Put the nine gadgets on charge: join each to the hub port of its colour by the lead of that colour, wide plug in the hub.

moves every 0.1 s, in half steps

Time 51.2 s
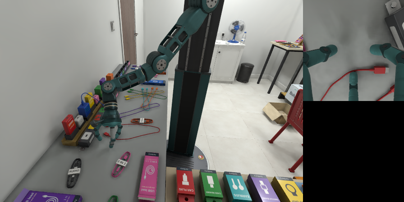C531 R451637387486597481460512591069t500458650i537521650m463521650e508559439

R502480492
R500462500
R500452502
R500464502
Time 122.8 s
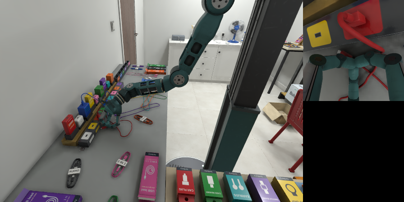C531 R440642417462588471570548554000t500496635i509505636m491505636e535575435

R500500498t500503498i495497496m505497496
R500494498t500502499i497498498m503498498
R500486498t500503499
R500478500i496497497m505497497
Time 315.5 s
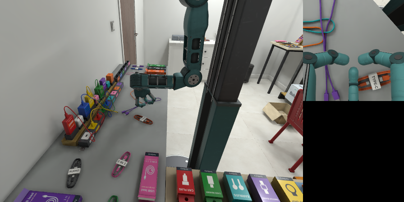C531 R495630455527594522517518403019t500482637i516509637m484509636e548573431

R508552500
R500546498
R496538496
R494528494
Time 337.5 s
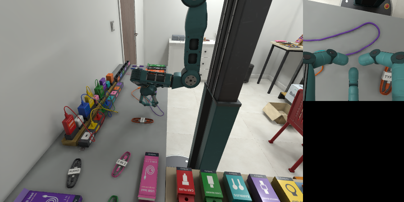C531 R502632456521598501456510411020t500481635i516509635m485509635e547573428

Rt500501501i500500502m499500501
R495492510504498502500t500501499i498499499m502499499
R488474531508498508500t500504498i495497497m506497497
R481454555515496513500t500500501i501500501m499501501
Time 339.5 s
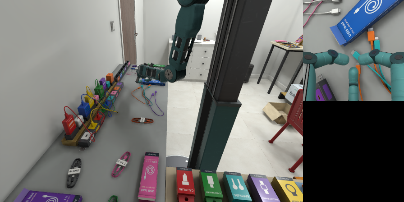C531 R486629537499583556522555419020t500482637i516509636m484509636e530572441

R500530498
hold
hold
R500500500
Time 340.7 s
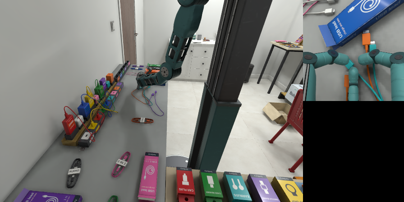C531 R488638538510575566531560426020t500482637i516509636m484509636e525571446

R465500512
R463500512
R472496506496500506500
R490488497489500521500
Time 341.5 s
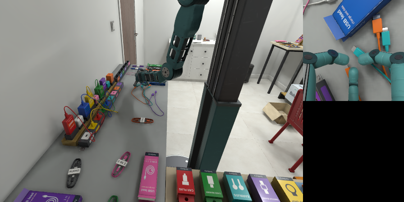C531 R482636538489582556514557419020t500482637i516509636m484509636e528571444

R505492490488500529500
R502494496495500514500
hold
hold
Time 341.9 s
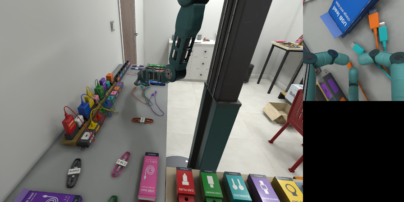C531 R482634537478583552507554416020t500482637i516509636m484509636e531572441

hold
R492500498505504516500
R486502497510506533500
R484506495510504535500
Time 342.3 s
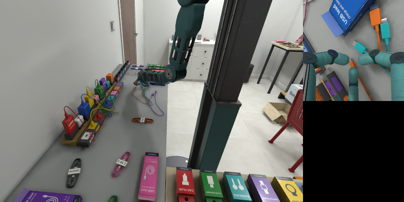C531 R480634537471578555499557418020t500482637i516509636m484509636e531572441

R490514497
R496518500500500508500
R502516502500500502500
R510508501500500500500
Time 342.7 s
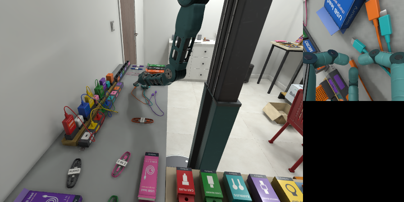C531 R479637536464574557493559419020t500482637i516509636m484509636e531572442

R518504503500500498500
R524502503498500494500
R526504502497498490500
R518506503495498482500
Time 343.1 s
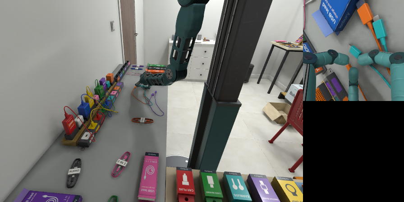C531 R483638537467576556496558419019t500482637i515509636m484509636e532572441

R506510504492498470500
R496512502490498465500
R494514500490496465500i501501501
R494512500492498470500
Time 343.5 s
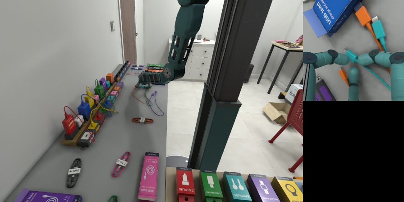C531 R484641537484585551509552415019t500482637i515509636m484509636e529571444

R498508498495498480500
R500506498497500490500
R500506500
R500506500t500504500i497498501m503498501
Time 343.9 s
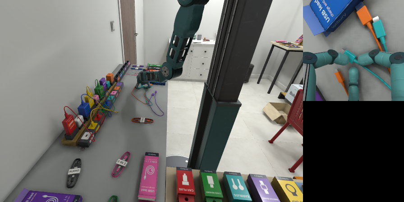C531 R484642537492587549514549414019t500482637i515509636m485509636e527571446

Rt500505500i496498500m503498501
R502508500t500505500m504498501
Rt500505500i495497500m504498500
Rt500504500m504498500
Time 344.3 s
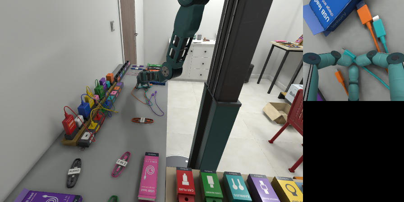C531 R484642537492587549514549414010t500488637i511507636m488507636e527571446

Rt500504500i496498500m504498500
Rt500505500i500500499m504498500
Rm499500500
Rt500505500
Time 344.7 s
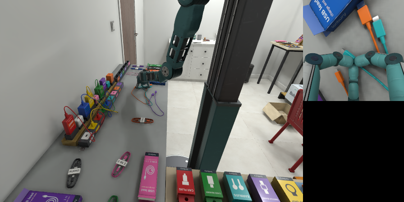C531 R484642537492587549514550414005t500490637i510506636m490506637e527571446

Rt500505499
Rt500505500i500500501
hold
Rt500503501
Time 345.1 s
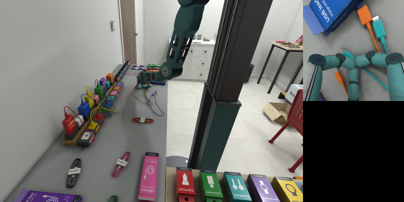C531 R484642537492587549514550414002t500496635i510506636m489506636e527571446

Rt500504501
Rt500501500i497498498m503498498
Rt500502498i494496496m506496496
Rt500504496i490494493m510494493
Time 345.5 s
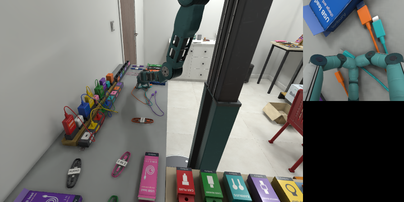C531 R484642537492587549514550414001t500497635i510506636m490506636e527571446

hold
Rt500505497
hold
R500506502
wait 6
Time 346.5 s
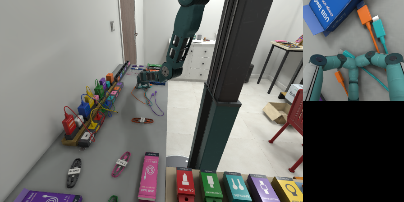C531 R484642537492587549514549414001t500497635i510506636m490506636e527571447

R500500502
R500492502
R500484502500500500500
R500478500i492495494m508495494
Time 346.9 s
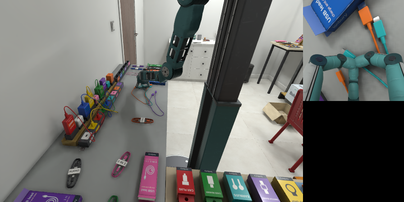C531 R484640537492587548514549414000t500497635i509505636m491505636e527571446

R502472500
R502472498i492495494m508495494
R502482500
hold
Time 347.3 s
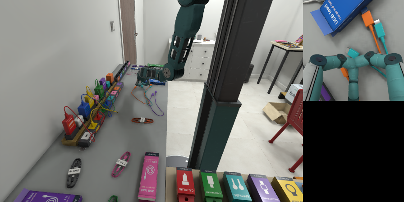C531 R484635537492587548514549414000t500497635i509505636m491505636e529572444

hold
Rm507496495
R498500500502500504500t500502498i495497496m505497496
R496498500505498512500t500497500i499499498m501499498
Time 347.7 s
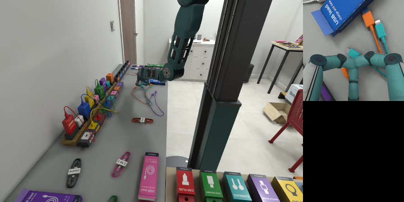C531 R484636537491587549514550414000t500497635i509505636m491505636e529572444

R494498500507496520500t500488501i505503500m495503500
R492496500507494526500t500485502i508505501m492505501
R492498500509494525500
R490496501509494525500t500494500
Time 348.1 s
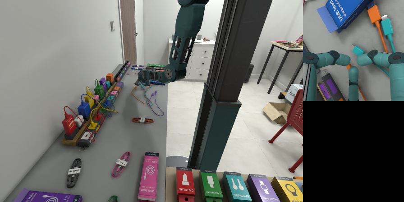C531 R482635537476581553509556418018t500483637i515509636m485509636e531572442

R490498501507494526500m499501500
R490498501507494526500
R492502500507496524500i499499500
R494510500505498516500
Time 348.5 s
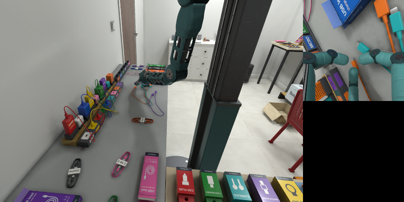C531 R480635537461573556502561421021t500481636i517510637m484510637e533572441

R494516500
R494514498
R490510497
R486504495
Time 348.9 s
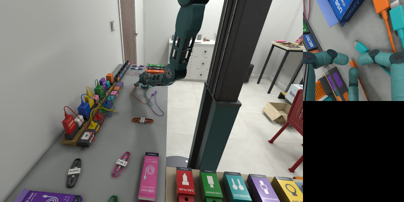C531 R479637537459571556500562421021t500481636i516509637m484509637e531572443

R482502495
R480500493
R482500495500498498500
R494494496497494486500
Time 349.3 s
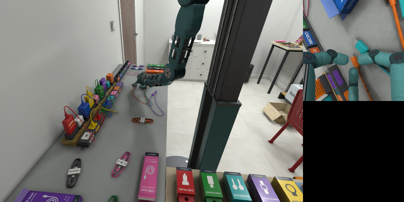C531 R475637536459572556501562422020t500481636i515509637m484509637e530572443

R508486500495492474500
R516488499494488470500
R516498499494488472500
R516506499494490472500
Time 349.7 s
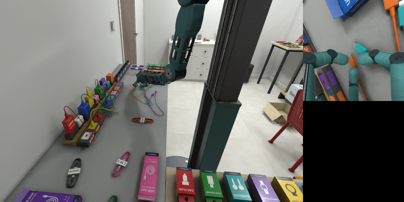C531 R477636536469580551517557420020t500481636i515509637m484509637e531572442

R512502499495490474500
R512500499495490476500
R510498499497492478500
R506500500497494486500
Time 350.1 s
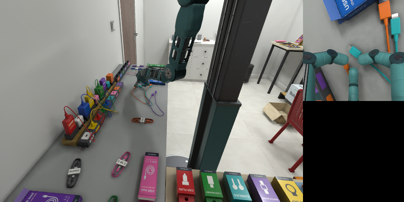C531 R480637535480586546531551420020t500481636i515509637m484509637e531572443

hold
hold
hold
R504512502
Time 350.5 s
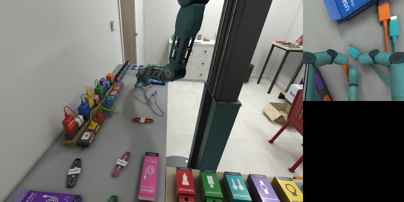C531 R480636535481587546534549420020t500481636i515509637m484509637e531572443

R508524504500498500500
R508524504
R504518502
R500512500
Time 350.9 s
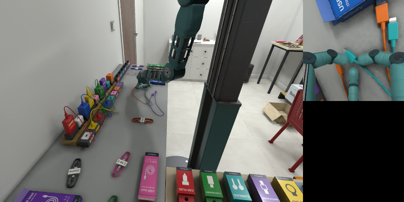C531 R482641536481587545534549420020t500481636i515509637m484509637e530572445

R500508498
R500506500
R500506500t500502501i497498500m502499501
R502508500t500505500i496498500m504498500
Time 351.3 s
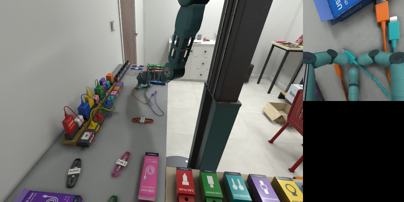C531 R481642536480587545534550420019t500482636i515509636m484509636e530571445

Ri496498500
Rt500505500i496498500m504498500
R502506500t500504500i496498500m503498501
Rt500504500m503498501
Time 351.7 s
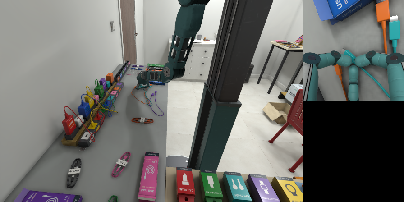C531 R481642536480587545534549420009t500487636i511506636m488507635e529571446

Rt500504500i497498501m503498501
Rt500500499i499499499m500500499
Rt500502498i496498497m503498497
Rt500504496i493496493m506496494
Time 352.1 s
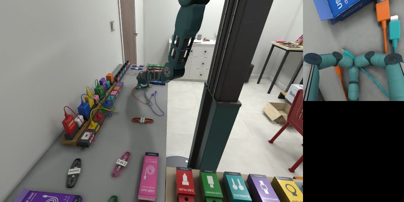C531 R481642536480587545534549420005t500490635i509505636m490506635e529571446

Ri492496494m507496495
hold
Rm507496496
Rt500502500
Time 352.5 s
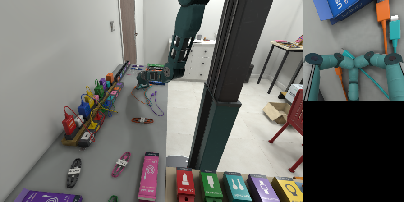C531 R481642536480587545534549420002t500493633i508505635m490506635e529571446

hold
Ri492496495
Rm507496495
Rt500502499
hold
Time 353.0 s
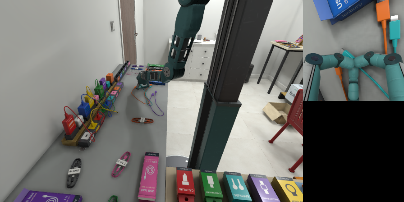C531 R481642536480587545534549420002t500493633i508505636m491505635e529571446

R504500500
R504492500
R504484500
R502476502t500503499i492495494m508496495
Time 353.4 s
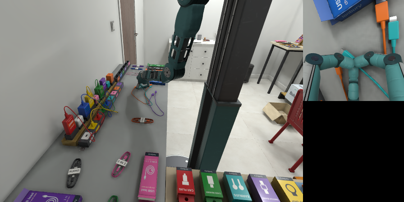C531 R481641536481587545534549420002t500493633i508505636m491505635e530572444

R502472500
R500470498
R500480498m508495494
hold
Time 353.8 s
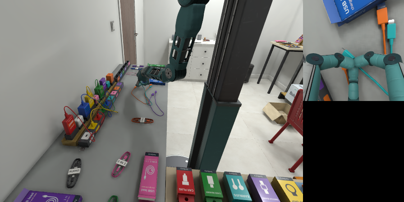C531 R482635536481587545534549420001t500493634i508505636m491505636e531572443

hold
hold
R498472500t500504498i489494492m510494493
R492440498496502500500t500507496i486492488m514492489
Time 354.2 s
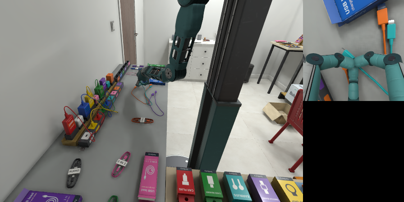C531 R482635536481587545534549420001t500493634i508505636m491505636e532572442

R473412488486508503500t500508495i485491487m514492488
R454404475474516503500m515491488
R439416457458528504500m515491487
R437440444448540503500i484491486
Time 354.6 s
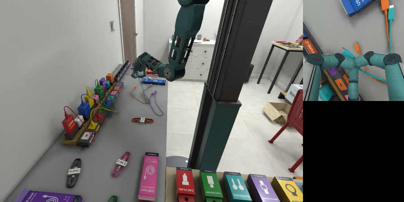C531 R474616531483593532524535410001t500494634i508505637m491505636e528571444

R440464431444552501500
R444482425444560499500
R449494421450568499500
R453498421456572499500
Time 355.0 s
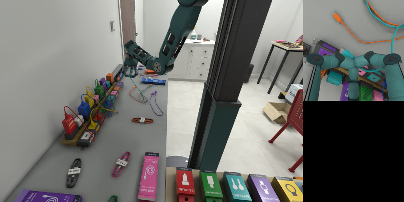C531 R462611515488599501485499401001t500494634i508505637m491505636e514566453

R453502419462576500500
R451506421466578502500
R452510425472578508500
R450512429475576515500
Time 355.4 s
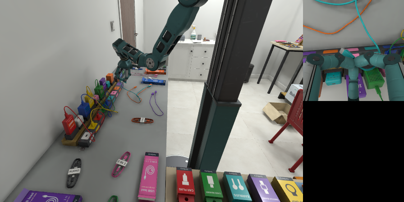C531 R452612498481597485438476426001t500494634i508505637m491505636e505562455

R452516437477572525500
R455516445478570535500
R459516454479566545500
R464514462479562551500
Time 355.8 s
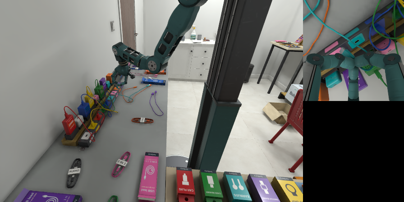C531 R442615486452587487419450468001t500494634i508505637m491505636e509565451

R468518468481558557500
R470522474483554557500
R477530481488540543500
R483534491494524526500
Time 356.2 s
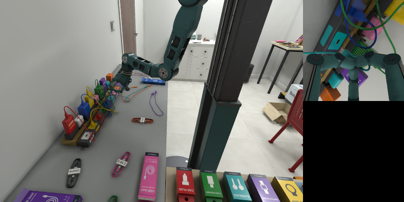C531 R435619481422563501437422503001t500494634i508505637m491505636e522571442

R490524499
R496510502500502504500
hold
hold
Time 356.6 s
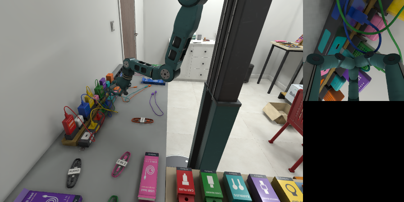C531 R433622481419559504442419506001t500494634i508505637m491505636e524571441

hold
hold
hold
hold
hold
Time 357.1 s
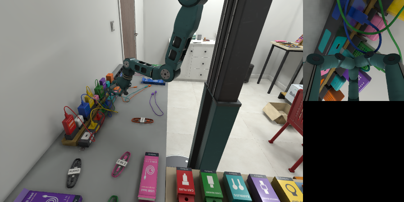C531 R434622481419559504442419506001t500494634i508505637m491505636e524571441

hold
hold
hold
hold
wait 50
